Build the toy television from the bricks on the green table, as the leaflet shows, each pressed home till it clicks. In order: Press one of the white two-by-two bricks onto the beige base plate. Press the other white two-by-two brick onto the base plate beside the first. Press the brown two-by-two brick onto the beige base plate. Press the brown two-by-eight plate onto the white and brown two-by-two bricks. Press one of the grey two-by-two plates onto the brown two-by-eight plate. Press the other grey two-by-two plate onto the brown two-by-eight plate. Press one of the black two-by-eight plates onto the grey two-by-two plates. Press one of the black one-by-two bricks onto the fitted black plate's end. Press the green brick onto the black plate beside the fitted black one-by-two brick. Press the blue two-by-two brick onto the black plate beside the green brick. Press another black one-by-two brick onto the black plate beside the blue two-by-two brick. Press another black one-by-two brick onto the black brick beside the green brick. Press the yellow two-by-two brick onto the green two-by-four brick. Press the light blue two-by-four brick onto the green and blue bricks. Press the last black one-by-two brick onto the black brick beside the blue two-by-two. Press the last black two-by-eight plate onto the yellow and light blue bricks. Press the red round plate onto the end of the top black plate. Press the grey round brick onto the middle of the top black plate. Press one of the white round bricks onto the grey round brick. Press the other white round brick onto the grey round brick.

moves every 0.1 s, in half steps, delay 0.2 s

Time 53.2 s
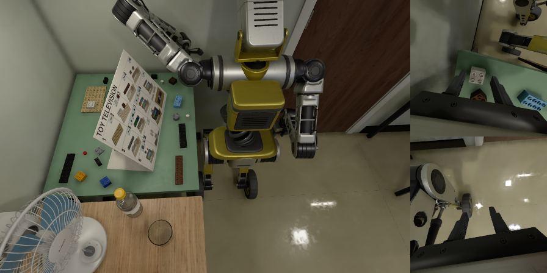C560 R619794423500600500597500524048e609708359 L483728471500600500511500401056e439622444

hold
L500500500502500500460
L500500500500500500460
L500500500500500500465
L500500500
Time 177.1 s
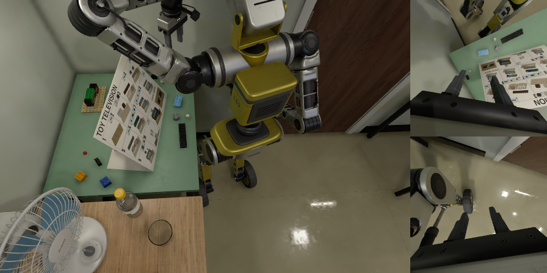C560 R603792438500600500586500552048e612694381 L479652441500600500444500417057e437585383

B508500465
B506500475
L499500498 B503500486
R499500502 B501500498
B500500513
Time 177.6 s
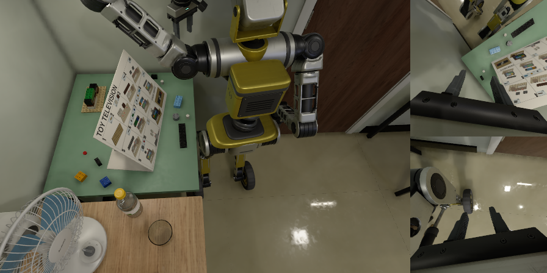C560 R608792433500600500593500537048e608694375 L485652456500600500432500427057e436585405

B500500530
B500500546
L499500498 B500500558
B500500564
B500500565
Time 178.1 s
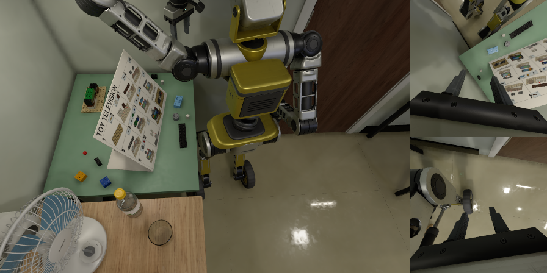C560 R605792438500600500590500544048e609694380 L481652452500600500437500422057e435585397

B500500562
B500500553
B500500540
B500500523
L501500503
